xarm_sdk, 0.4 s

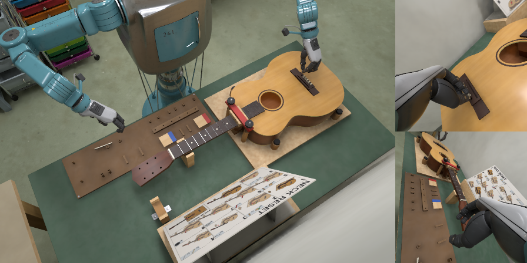R 366 -401 204, 0 0 -100, 77 64 0, 41, tips 15 19 125, 24 74 126, 6 74 125. L 504 385 160, 0 -1 -100, -100 0 0, 0, tips 16 -40 124, 24 -54 126, 6 -55 125. Base. Camera 919 -389 1089, -38 24 -89, 52 85 0
right.set_servo_cartesian([366.1, -400.8, 203.8, 180.0, 0.3, 130.0])
right.set_gripper_position(359)
right.move_thumb(14.9, 18.9, 124.6)
right.move_index(24.3, 74.4, 125.7)
right.move_middle(6.3, 74.3, 125.5)
left.set_servo_cartesian([504.4, 385.1, 160.4, 179.7, -0.4, -90.0])
left.set_gripper_position(0)
left.move_thumb(15.6, -40.2, 123.9)
left.move_index(23.8, -53.8, 125.6)
left.move_middle(6.4, -54.9, 125.4)
base.move(0.0, 0.0, 0.0)

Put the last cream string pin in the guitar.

right.move_thumb(14.7, 18.9, 124.6)
right.move_middle(6.3, 74.4, 125.0)
left.set_servo_cartesian([504.7, 384.5, 158.5, 182.2, 0.4, -90.0])
left.move_thumb(15.5, -43.7, 123.1)
left.move_index(23.0, -52.0, 124.6)
left.move_middle(6.2, -54.0, 124.4)
